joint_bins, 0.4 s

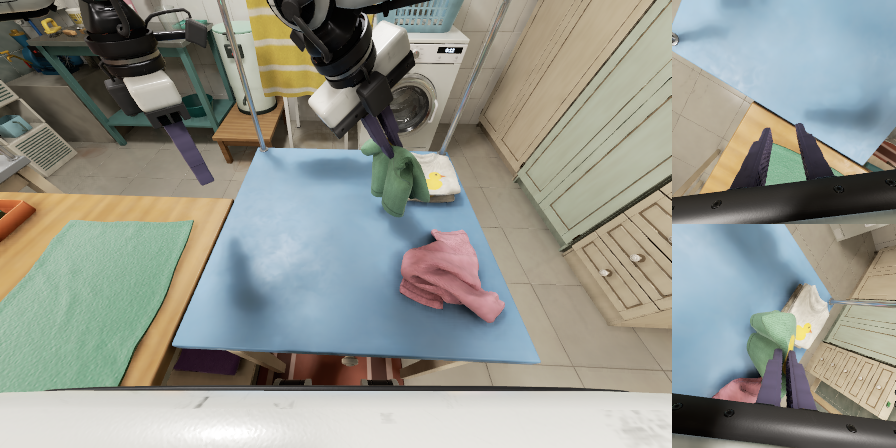R joints 125 4 -112 84 -79 100 42, 502 -99 995, 28 -49 -83, 38 -73 56, 7. L joints 120 45 -110 92 -69 92 -8, 484 256 956, 0 0 -100, -79 -62 0, 36. Torso joints 266. Base. Head 0 52. Camera 145 0 1227, 61 0 -79, 0 -100 0

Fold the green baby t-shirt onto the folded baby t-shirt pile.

136 152 125 155 106 115 93 10 128 128 128 128 128 128 128 72 128 128 128 128 128 128
